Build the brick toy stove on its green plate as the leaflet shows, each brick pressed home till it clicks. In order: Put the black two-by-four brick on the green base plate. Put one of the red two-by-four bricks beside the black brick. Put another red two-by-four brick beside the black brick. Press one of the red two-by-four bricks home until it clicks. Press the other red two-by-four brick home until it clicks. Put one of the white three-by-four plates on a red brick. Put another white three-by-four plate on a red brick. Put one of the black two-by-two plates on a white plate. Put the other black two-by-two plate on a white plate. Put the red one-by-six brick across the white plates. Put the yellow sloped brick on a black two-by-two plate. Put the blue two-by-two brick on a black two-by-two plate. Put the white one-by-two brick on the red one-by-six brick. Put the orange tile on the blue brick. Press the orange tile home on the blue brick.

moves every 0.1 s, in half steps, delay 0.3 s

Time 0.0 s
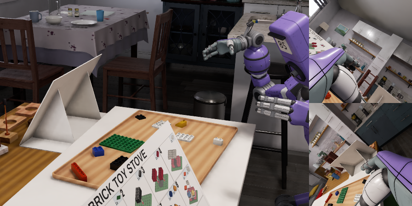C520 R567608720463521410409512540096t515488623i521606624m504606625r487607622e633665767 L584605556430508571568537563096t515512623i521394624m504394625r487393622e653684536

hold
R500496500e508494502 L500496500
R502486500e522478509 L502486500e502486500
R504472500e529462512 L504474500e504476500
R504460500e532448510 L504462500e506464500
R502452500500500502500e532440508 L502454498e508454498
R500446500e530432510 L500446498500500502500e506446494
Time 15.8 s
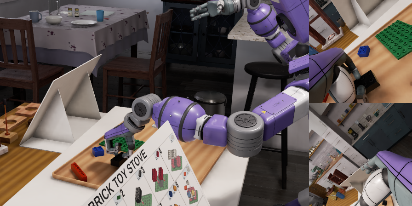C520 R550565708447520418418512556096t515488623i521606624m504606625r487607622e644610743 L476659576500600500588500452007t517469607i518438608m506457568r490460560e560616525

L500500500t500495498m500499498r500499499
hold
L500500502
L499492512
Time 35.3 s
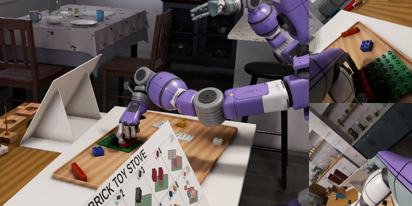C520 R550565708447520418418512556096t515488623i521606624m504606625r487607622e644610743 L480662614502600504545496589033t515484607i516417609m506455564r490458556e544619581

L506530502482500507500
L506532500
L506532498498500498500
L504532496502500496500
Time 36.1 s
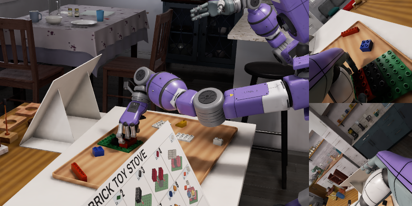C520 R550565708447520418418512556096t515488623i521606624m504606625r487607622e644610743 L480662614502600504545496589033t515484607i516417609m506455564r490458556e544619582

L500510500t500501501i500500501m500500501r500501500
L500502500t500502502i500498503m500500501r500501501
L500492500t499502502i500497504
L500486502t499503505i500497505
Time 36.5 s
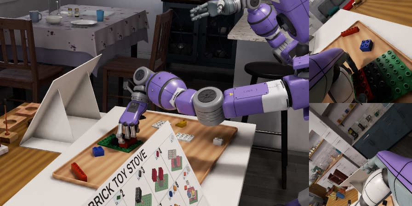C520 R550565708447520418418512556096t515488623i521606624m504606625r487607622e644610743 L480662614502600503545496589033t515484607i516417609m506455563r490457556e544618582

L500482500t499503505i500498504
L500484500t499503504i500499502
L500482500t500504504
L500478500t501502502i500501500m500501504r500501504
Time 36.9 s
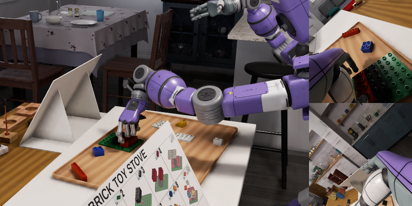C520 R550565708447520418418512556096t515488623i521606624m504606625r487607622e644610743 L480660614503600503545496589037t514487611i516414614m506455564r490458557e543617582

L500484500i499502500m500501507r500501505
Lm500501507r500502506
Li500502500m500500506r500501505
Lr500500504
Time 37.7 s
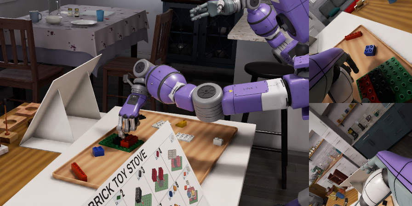C520 R550565708447520418418512556096t515488623i521606624m504606625r487607622e644610743 L480656614503600503545496589039t515490615i515416616m506456573r490460565e543615582

L528490464498526500500t501490499i501506499e504510422
L535492454498532500500i501505500e507502406
L539494448500534500500t500501500i500501500e514490393
L541498446500536500500t499503499i500504499m500500499r500500498e518478395
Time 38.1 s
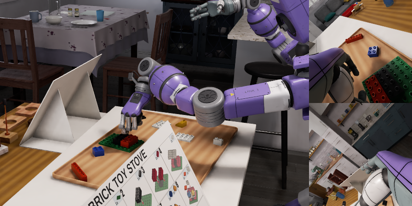C520 R550565708447520418418512556096t515488623i521606624m504606625r487607622e644610743 L484653610502600502554497584021t517478606i517429608m506457574r490460566e543616574

L543500444500538500500t500502500i500502500m500500501r500501500e526478397
L541502444500536498500t500497500e535488404
L541504446500536498500t501496500m500500501r500500501e541494412
L541504446500536500500t500498499i500503499m500500499e549492411
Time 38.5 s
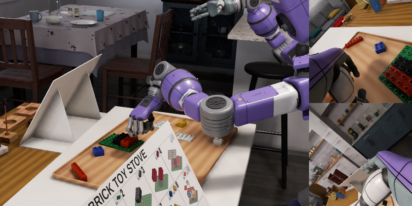C520 R549565708447520417418512556096t515488623i521606624m504606625r487607622e644610743 L492652598502600500575499566017t516477606i517433607m506457574r490460565e545614552

L541504446500536500500t501496499i501506498m500500497r500499498
L541506446502536500500t500501500i500501500m500499500r500500499
L541508446502536500500t500499501i499498501m500500501r500500501
L541510446500536500500i499497501r500500501
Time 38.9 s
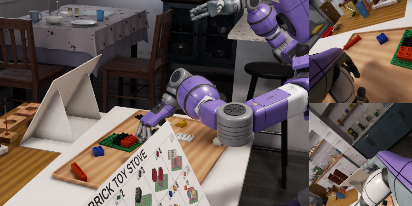C520 R550565708447520417418512556096t515488623i521606624m504606625r487607622e644610743 L501653587501600500590499544012t517473606i518435607m506457574r490460566e554612532

L539510446500536500500
L539514446502536500500
L539518446502536500500
L535522454502530500500
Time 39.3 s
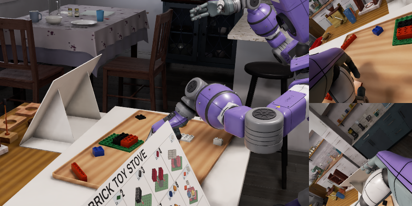C520 R550565708447520418418512556096t515488623i521606624m504606625r487607622e644610743 L511654575501600499599499517011t517472607i517435608m506457574r490460566e569608514

L528526464502524500500
L513522481500514500500
L504518494500504500500
hold
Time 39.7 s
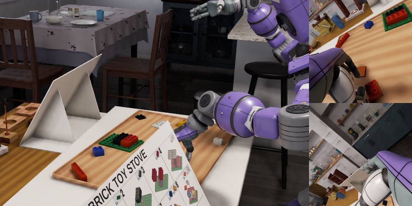C520 R550565708447520418418512556096t515488623i521606624m504606625r487607622e644610743 L519659564500600500600500492011t517472607i517434608m506457574r490460566e587601502

hold
hold
L498506500
L498510500
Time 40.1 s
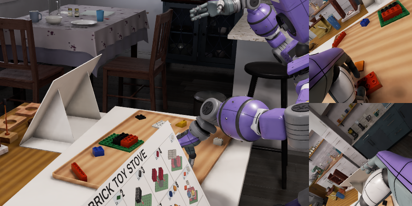C520 R549565708447520418418512556096t515488623i521606624m504606625r487607622e644610743 L520662562500600500599500488011t517472607i517434608m506457574r490460566e590599501

L500512500
L500510500
L500510500
L500510500t501501501
hold
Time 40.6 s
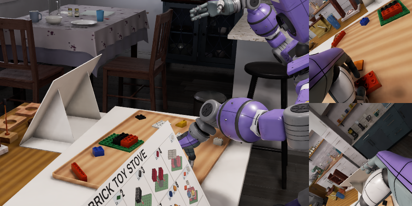C520 R550565708447520418418512556096t515488623i521606624m504606625r487607622e644610743 L520663562500600500599500488011t517471606i517434608m506457574r490460566e590599501

Lt501502502
Lt501503503
hold
Lt501500503i500503500
L500506500t501497502i501505500
L500504500
Lt500497501i500501500
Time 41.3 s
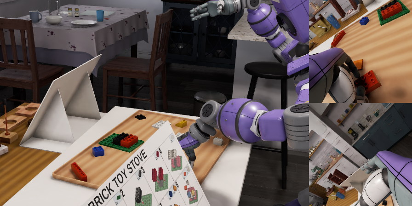C520 R550565708447520418418512556096t515488623i521606624m504606625r487607622e644610743 L520664562500600500599500488011t517471605i517434608m506457574r490460566e590600501

Lt500498501
Lt500498501
L500504500t501498501i500500499
L500500500t501498501
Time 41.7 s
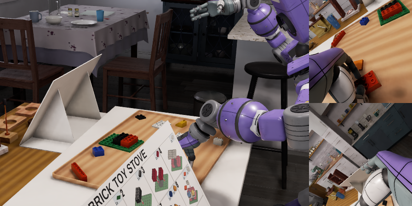C520 R550565708447520418418512556096t515488623i521606624m504606625r487607622e644610743 L520663562500600500599500488007t517469605i518437608m506457574r490460566e590600501

L500492500t500498501
L500480500t500498501
L500470500t500498500
L500472500
L500478500
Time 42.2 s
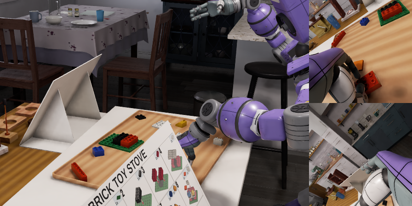C520 R549565708447521418418512556096t515488623i521606624m504606625r487607622e644610743 L520662563500600500599500488004t517465606i518437608m506457574r490460566e590599501

L500488500t500502500
Lt500500499i500503499m500500499r500500499
Lt500501500i500502500m500499500r500501500
Lt500498500i500504500r500500501
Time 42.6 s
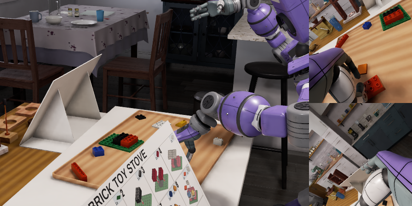C520 R550565708447520418418512556096t515488623i521606624m504606625r487607622e644610743 L520657562500600500599500488002t517464606i518437607m506457574r490460566e591598500

Lt500498501i500504501m500500501r500500501
Li500504500
Li501505500
Lt500499500i501505500
L500500500502500500500t500498500i501505500
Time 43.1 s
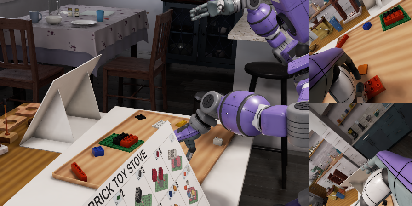C520 R550565708447520418418512556096t515488623i521606624m504606625r487607622e644610743 L520657562500600500599500488000t517463606i518440608m506456574r490460566e591598500

L500498498504500500500t500497500i500504500
L498498496504500500500t500496500i500503500
L498506496504500500500t500500499i500501499
L500512498t501498498i501503498m500500498r500500498
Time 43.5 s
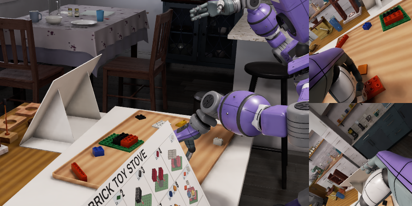C520 R550565708447520418418512556096t515488623i521606624m504606625r487607622e644610743 L520656563500600501599500488000t518462607i519446608m506457574r490460566e591598500

L500510498m500500497r500500497
L500506500t500496498i500504498m500500497r500500497
Lt500498499i500503499m500500497r500500497
Lm500500497
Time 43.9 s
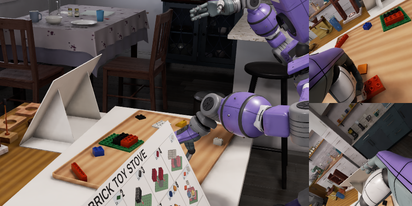C520 R550565708447520418418512556096t515488623i521606624m504606625r487607622e644610743 L520658562500600503599500488000t518460606i519448608m506457574r490460566e592597500

Lt500498499r500499498
hold
Li500501499
Lt500503501i499495500m500500502r500500501
Lt500509500i499488500r500501504
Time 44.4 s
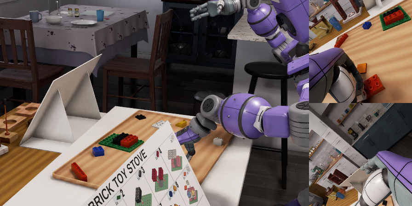C520 R550565708447520418418512556096t515488623i521606624m504606625r487607622e644610743 L520658562500600503599500488000t517460606i519449608m507457569r490459561e592597500

Lt500512500i498486500m500499504r500501505
Lm500500502
Lm500500502
Lt500501500i500499500m500500502
hold
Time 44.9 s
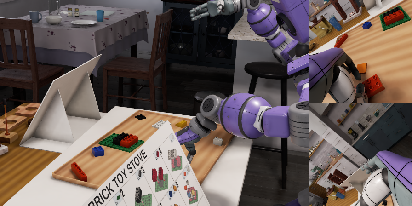C520 R550565708447520418418512556096t515488623i521606624m504606625r487607622e644610743 L520658562500600503599500488006t517468606i518438608m507456571r490460565e592597500

L500498500
L500490500
L500480500
L500468500
L500468502
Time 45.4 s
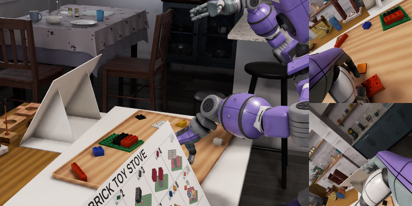C520 R550565708447520418418512556096t515488623i521606624m504606625r487607622e644610743 L520658562500600503599500488012t517472606i517434608m507456574r490460566e592597500

L500484502
L500496500
hold
hold
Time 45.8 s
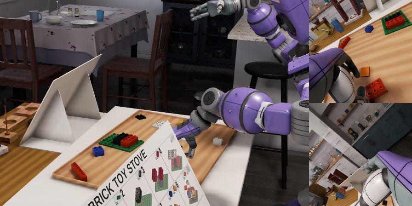C520 R550565708447520418418512556096t515488623i521606624m504606625r487607622e644610743 L520652562500600503599501488012t517472606i517434608m507456574r490460566e593596500

L502512500500498500500
L502524500498496500500
L504536500496494500500
L504542498496494500500
L504532498498494500500
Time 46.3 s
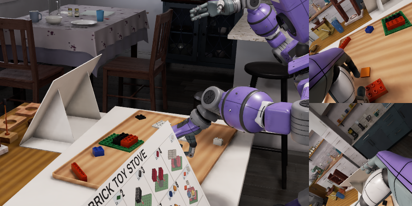C520 R550565708447520418418512556096t515488623i521606624m504606625r487607622e644610743 L520653562500600503599500489012t517472606i517434608m507456574r490460566e593596500

L502522498498496500500
hold
L500504500
hold
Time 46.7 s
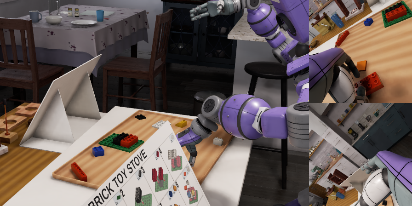C520 R549565708447521418418512556096t515488623i521606624m504606625r487607622e644610743 L520660562500600501600500493012t517472606i517434608m507456574r490460566e591598500

hold
L498500504500504500500
L496502506500510500500
L496506504
